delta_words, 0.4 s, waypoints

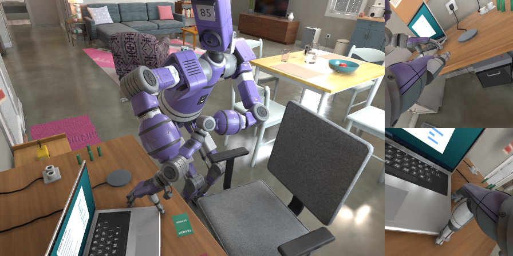R -145 708 595, 0 100 0, -98 0 18, 96, tips 14 -14 122, 19 109 123, 4 106 125, -13 107 121. L -28 717 828, -13 99 -11, 61 17 78, 30, tips 55 -104 75, 27 -143 97, 4 -153 102, -18 -145 97. Camera 1472, 1 52 85, 100 -3 0

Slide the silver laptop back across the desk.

R left 37 near 28 ccw 7 tipleft 1 close 5t507513504i510498501m500499500r500499500 L down 1 near 1 tipaway 0 open 1t500500500i500500500m500500501r500500500
